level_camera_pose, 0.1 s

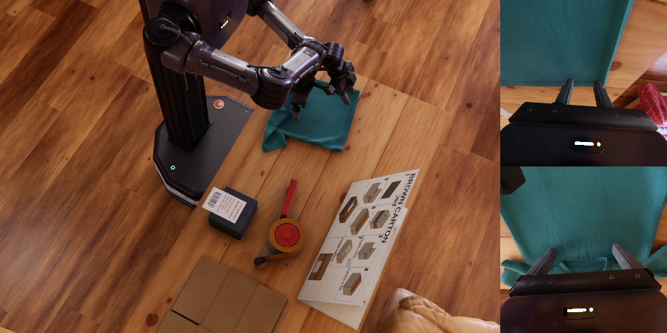R 178 1606 981, 0 100 0, -32 0 -95, 110. L 345 1594 1009, 40 91 -14, 39 -3 92, 40. Base. Camera 1624, 0 91 42, 100 0 0
R544902495500600500468500405110 L586898502540591486539497592040 B500500500

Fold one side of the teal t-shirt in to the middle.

R545902495 L586899501540591486533500594040
